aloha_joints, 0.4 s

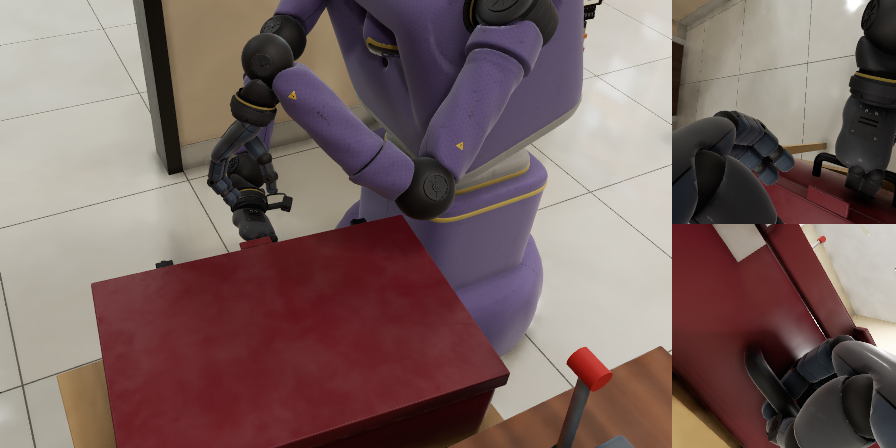R joints 74 -19 -98 30 16 18 33, 593 251 50, 33 55 -77, 8 80 60, 0, tips 17 37 103, 26 45 104, 7 45 104. L joints 67 27 -33 108 34 -115 -6, 601 243 233, -13 49 -86, -77 51 40, 50, tips 16 -8 106, 26 -73 106, 7 -73 106. Torso joints 100. Camera 879 1000 875, -37 -65 -66, -89 46 5
[1.178, 0.468, -0.571, 1.879, 0.600, -2.015, -0.103, 0.60, 0.016, -0.008, 0.106, 0.026, -0.073, 0.106, 0.007, -0.073, 0.106, 1.292, -0.336, -1.717, 0.519, 0.285, 0.318, 0.569, 0.00, 0.017, 0.037, 0.103, 0.026, 0.045, 0.104, 0.007, 0.045, 0.104, 0.100]

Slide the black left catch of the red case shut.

[1.310, 0.726, -0.899, 2.150, 0.985, -2.023, 0.079, 0.61, 0.016, -0.007, 0.106, 0.026, -0.073, 0.107, 0.007, -0.073, 0.106, 1.301, -0.330, -1.711, 0.547, 0.289, 0.301, 0.571, 0.00, 0.020, 0.063, 0.087, 0.026, 0.028, 0.092, 0.007, 0.038, 0.100, 0.100]
